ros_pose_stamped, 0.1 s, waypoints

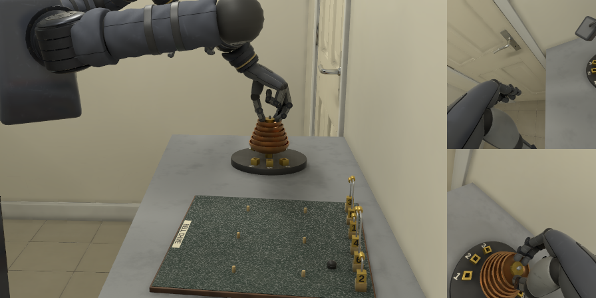R 563 -170 122, 1 0 -100, 90 -43 1, 20, tips 10 29 124, 24 63 125, 6 64 126, -10 42 57, -22 41 51. L 484 105 247, 0 0 -100, -100 0 0, 96, tips 15 12 123, 21 -106 124, 4 -106 125, -13 -107 122, -28 -104 102. Base. Camera -248 -1460 491, 45 85 -29, 88 -47 0
right_pose: {position: {x: 0.5626, y: -0.1703, z: 0.1215}, orientation: {x: 0.845, y: 0.535, z: 0.003, w: 0.002}}
right_gripper: {position: 0.0201}
right_thumb: {thumb_x: 0.0102, thumb_y: 0.0288, thumb_z: 0.1239}
right_index: {index_x: 0.0239, index_y: 0.0632, index_z: 0.1250}
right_middle: {middle_x: 0.0060, middle_y: 0.0645, middle_z: 0.1259}
right_ring: {ring_x: -0.0103, ring_y: 0.0418, ring_z: 0.0567}
right_little: {little_x: -0.0218, little_y: 0.0406, little_z: 0.0512}
left_pose: {position: {x: 0.4845, y: 0.1051, z: 0.2470}, orientation: {x: 0.707, y: -0.707, z: 0.000, w: 0.001}}
left_gripper: {position: 0.0960}
left_thumb: {thumb_x: 0.0151, thumb_y: 0.0120, thumb_z: 0.1231}
left_index: {index_x: 0.0211, index_y: -0.1057, index_z: 0.1242}
left_middle: {middle_x: 0.0040, middle_y: -0.1062, middle_z: 0.1253}
left_ring: {ring_x: -0.0125, ring_y: -0.1069, ring_z: 0.1216}
left_little: {little_x: -0.0281, little_y: -0.1044, little_z: 0.1022}
base: {forward: 0.0000, left: 0.0000, turn_left: 0.000}

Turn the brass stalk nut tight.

right_pose: {position: {x: 0.5625, y: -0.1709, z: 0.1318}, orientation: {x: 0.842, y: 0.540, z: 0.003, w: 0.002}}
right_gripper: {position: 0.0245}
right_thumb: {thumb_x: 0.0112, thumb_y: 0.0268, thumb_z: 0.1239}
right_index: {index_x: 0.0239, index_y: 0.0662, index_z: 0.1250}
right_middle: {middle_x: 0.0061, middle_y: 0.0671, middle_z: 0.1261}
right_ring: {ring_x: -0.0103, ring_y: 0.0418, ring_z: 0.0578}
right_little: {little_x: -0.0212, little_y: 0.0406, little_z: 0.0519}
left_pose: {position: {x: 0.4845, y: 0.1046, z: 0.2476}, orientation: {x: 0.707, y: -0.707, z: 0.000, w: 0.001}}
